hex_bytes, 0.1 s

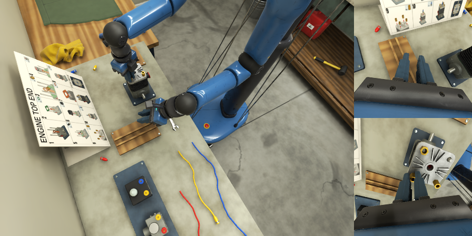R -176 679 480, 1 100 0, 52 0 85, 12. L -120 725 315, -76 64 4, 5 0 100, 20. Base. Camera 853, 3 92 40, 100 -3 0

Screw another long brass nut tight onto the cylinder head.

800800800806800ACBEC9800800800800800800C8B800800800
